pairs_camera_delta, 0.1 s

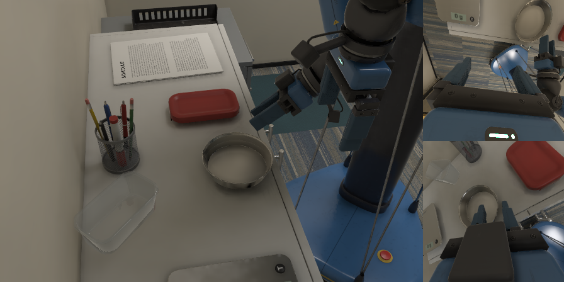R 101 -50 938, -75 52 41, 14 -48 87, 38. L 194 -34 668, -5 71 71, -13 -71 70, 94. Camera 707, 1 -72 -70

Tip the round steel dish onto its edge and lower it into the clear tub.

R: position x=-20 y=+10 z=+12 | L: position x=+0 y=+0 z=+0
